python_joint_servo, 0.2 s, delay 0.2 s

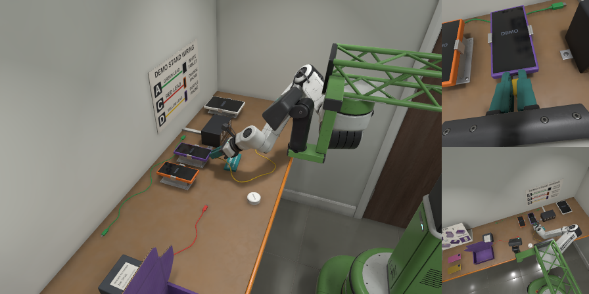R joints 71 95 -137 130 -8 -52 -67, 811 -108 885, 78 -2 -62, -2 -100 0, 12. Torso joints 391. Base. Camera 408 880 1740, 28 -74 -61, -94 -34 -1
arm.servo_j([1.241, 1.659, -2.398, 2.266, -0.133, -0.915, -1.176])
arm.gripper.move(0.012)
torso.move(0.391)
base.move(0.000, 0.000, 0.000)

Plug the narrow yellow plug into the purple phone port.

arm.servo_j([1.220, 1.659, -2.385, 2.235, -0.112, -0.898, -1.176])
arm.gripper.move(0.000)
